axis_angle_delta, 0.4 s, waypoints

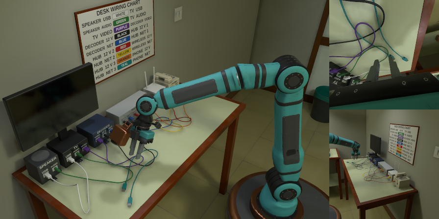R 765 3 104, 28 28 -92, -72 69 -1, 27. Base. Camera 723 928 915, -8 -84 -54, -100 9 0

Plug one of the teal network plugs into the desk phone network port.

position: 2.0 13.2 -1.6; rotation: -0.07 0.06 1.00 29.1
base: 0.0 0.0 0.0
